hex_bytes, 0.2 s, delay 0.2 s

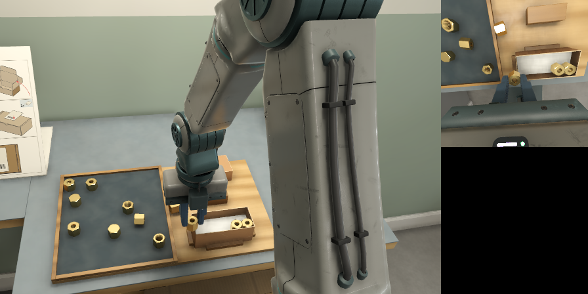R -2 619 504, 0 100 0, 97 0 23, 21. Base. Camera 1509, 6 65 76, 100 -9 0

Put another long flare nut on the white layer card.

7FF80E7FB800800800E2F800800800
